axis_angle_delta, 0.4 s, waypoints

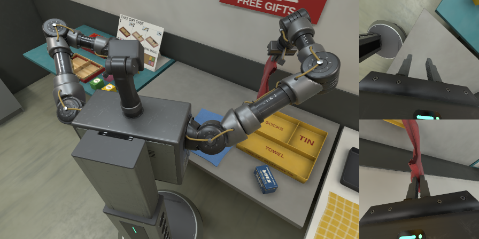R 610 -475 352, 49 8 -87, -17 99 0, 7. L 418 241 162, 0 0 -100, 100 1 0, 36. Base. Camera -410 -294 979, 64 19 -74, 25 -97 -4

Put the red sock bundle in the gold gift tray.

right position: -0.1 -0.3 -0.1; rotation: 0.98 -0.10 -0.14 0.1; gripper: 0.8
left position: 0.0 -0.2 0.0
base: 0.0 0.0 -8.0
